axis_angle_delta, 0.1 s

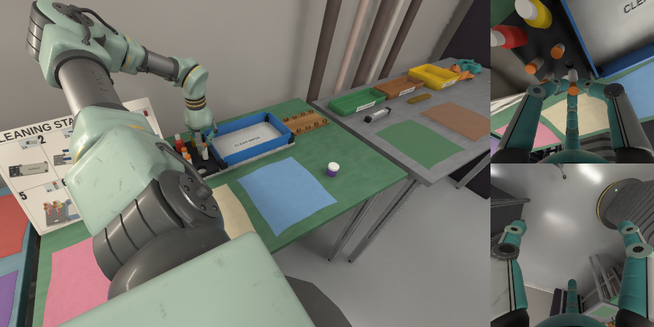R 264 -536 341, 0 0 -100, 0 100 0, 142, tips 0 -82 147, 71 41 147, -71 41 147. L 212 667 118, 0 0 -100, 100 2 0, 14, tips 0 16 146, 11 -6 146, -14 -8 146. Base. Head 62 45. Camera 62 74 618, 33 62 -71, 88 -47 0

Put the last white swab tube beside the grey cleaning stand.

right position: 0.0 0.0 0.0
left position: 0.1 1.3 -0.4; rotation: 0.33 -0.08 0.94 0.8; gripper: 0.0; thumb: 0.0 -1.0 -0.4; index: -1.3 0.7 -0.7; middle: 1.3 0.8 -0.7
